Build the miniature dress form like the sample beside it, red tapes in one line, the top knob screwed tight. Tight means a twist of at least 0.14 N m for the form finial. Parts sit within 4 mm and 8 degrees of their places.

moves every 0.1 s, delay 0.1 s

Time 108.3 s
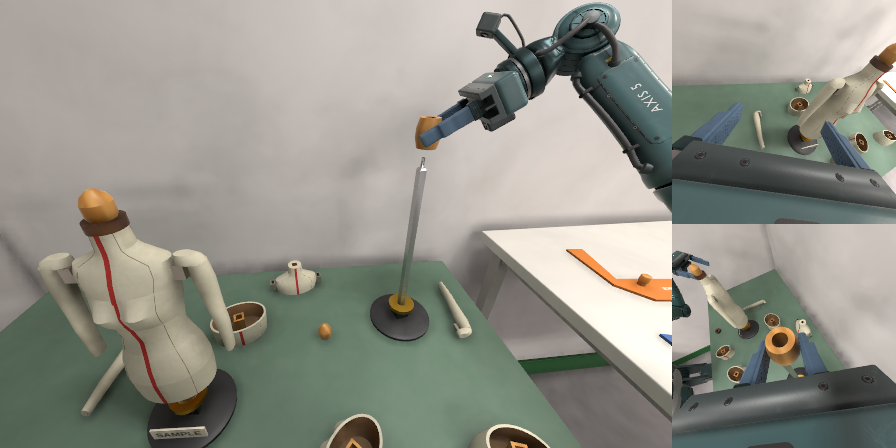C529 R532521361419557512515499599039e601539303 L389550295536544582593491464110e381593218 E494529

R496502491
R498501494501500500500
hold
R500500500
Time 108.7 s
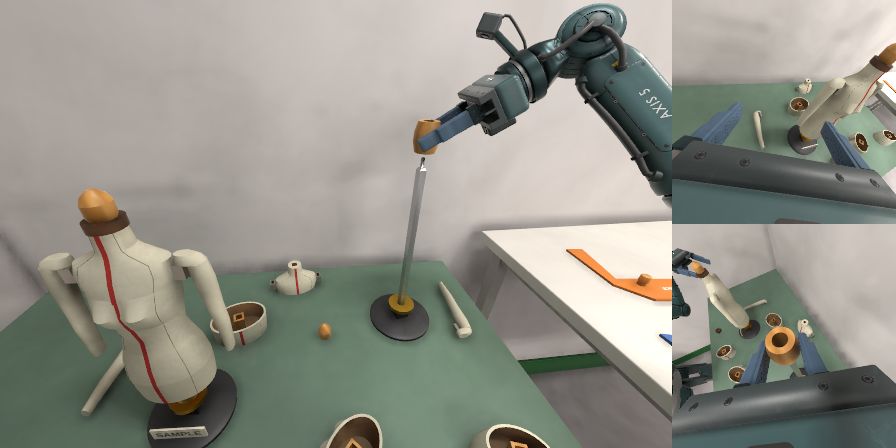C529 R531521358419557513515498599039e603540302 L389550295536544582593491464110e381593218 E494529

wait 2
R500502500
R499503501
R500505501500500499500
R500505500
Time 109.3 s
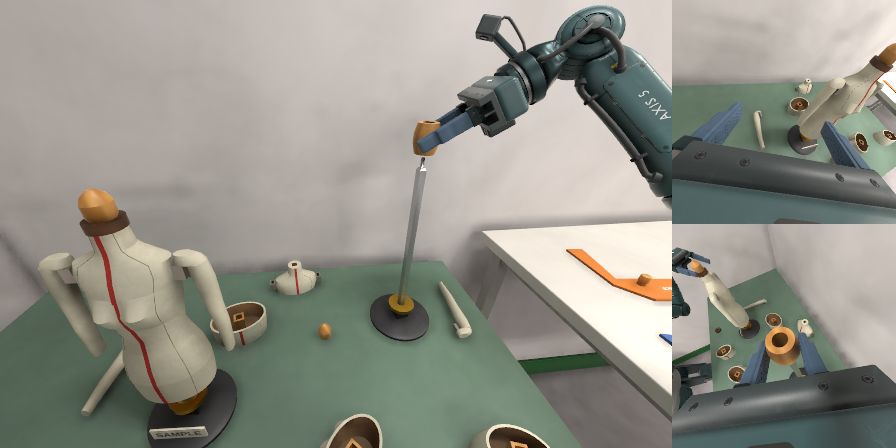C529 R530522358419557513515498599039e603540302 L389550295536544582593491464110e381593218 E494529

R500506500
R500506500
R500506500
R500505500
